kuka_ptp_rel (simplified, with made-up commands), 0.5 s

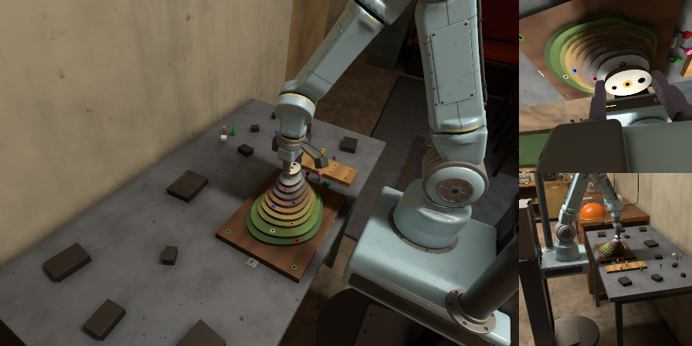R joints -9 20 8 132 -15 33 16, 404 101 941, 0 0 -100, -2 -100 0, 57. Torso joints 520. Base. Camera 165 674 1445, 37 -67 -64, -85 -52 5

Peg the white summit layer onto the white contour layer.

PTP_REL {A1 -1.01, A2 1.07, A3 -1.05, A4 0.46, A5 -0.99, A6 -2.11, A7 1.55}
GRIP(46.8)
